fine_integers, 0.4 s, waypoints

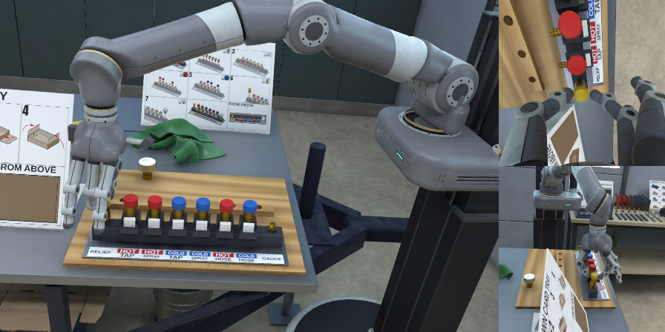R 811 112 119, 2 5 -100, 28 96 6, 30, tips 0 -28 176, 30 94 176, 0 25 178, -30 94 176. Camera 699 988 707, -18 -85 -49, -98 15 10
81073,11249,11861,4379,30993,875,2959,0,-2775,17615,3034,9447,17583,0,2513,17786,-3034,9408,17590

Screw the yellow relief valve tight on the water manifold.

81006,11285,11832,-7738,30603,941,3087,0,-2844,17551,3034,11507,16458,0,2600,17779,-3034,11721,16309
